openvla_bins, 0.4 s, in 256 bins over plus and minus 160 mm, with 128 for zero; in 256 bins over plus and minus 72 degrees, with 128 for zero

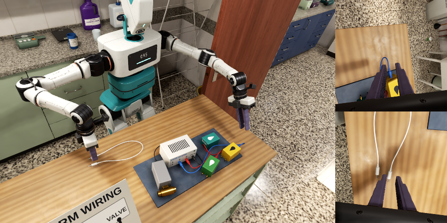R -335 198 983, -6 73 68, 48 62 -62, 23. L 399 80 1127, 24 91 34, 53 17 -83, 23. Base. Camera 919, 8 -73 -68

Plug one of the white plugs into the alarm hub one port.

125 134 133 129 128 128 46 128 128 128 128 128 128 46 128 128 128
